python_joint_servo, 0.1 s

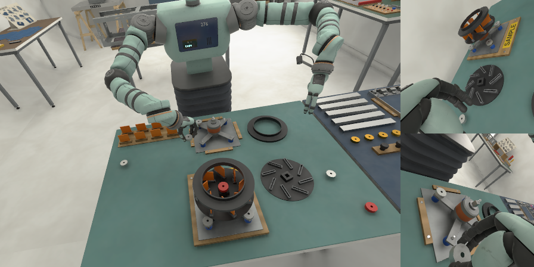R joints 68 38 -53 69 138 -105 -51, 509 -110 103, 1 -1 -100, -55 84 -1, 22, tips 13 20 105, 20 54 106, 6 55 105. L joints 55 82 -50 100 104 -57 15, 531 332 173, -1 0 -100, -86 51 0, 48, tips 12 -9 104, 20 -69 105, 5 -69 106. Torso joints 256. Base. Camera 1098 -89 644, -74 3 -67, 13 99 -10
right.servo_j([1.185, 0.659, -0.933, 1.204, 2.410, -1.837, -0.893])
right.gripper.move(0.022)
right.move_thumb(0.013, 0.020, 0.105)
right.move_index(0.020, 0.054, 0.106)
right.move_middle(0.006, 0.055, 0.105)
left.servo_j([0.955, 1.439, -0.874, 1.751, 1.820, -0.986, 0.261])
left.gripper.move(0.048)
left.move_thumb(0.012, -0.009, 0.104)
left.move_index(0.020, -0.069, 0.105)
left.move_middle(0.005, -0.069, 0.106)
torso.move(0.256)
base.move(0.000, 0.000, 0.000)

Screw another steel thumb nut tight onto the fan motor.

right.servo_j([1.265, 0.575, -1.005, 1.257, 2.547, -2.005, -0.935])
right.gripper.move(0.008)
right.move_thumb(0.014, 0.031, 0.102)
right.move_index(0.019, 0.049, 0.104)
right.move_middle(0.005, 0.049, 0.103)
left.servo_j([0.953, 1.438, -0.875, 1.750, 1.818, -0.984, 0.260])
left.move_middle(0.005, -0.070, 0.106)
